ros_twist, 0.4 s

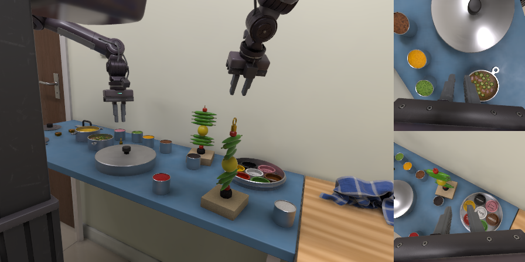R 452 -182 1120, 37 37 -85, 70 -71 0, 29. L 358 291 949, -4 -13 -99, -93 36 -1, 17. Base. Camera -233 -510 1188, 79 55 -27, 58 -81 7

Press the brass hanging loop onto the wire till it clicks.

right_twist: {linear: {x: 0.001, y: -0.001, z: 0.001}, angular: {x: 0.00, y: 0.00, z: 0.00}}
right_gripper: {position: 0.029}
left_twist: {linear: {x: 0.070, y: 0.082, z: -0.084}, angular: {x: 0.22, y: -0.11, z: -0.50}}
left_gripper: {position: 0.017}
cmd_vel: {linear: {x: 0.000, y: 0.000}, angular: {z: 0.000}}
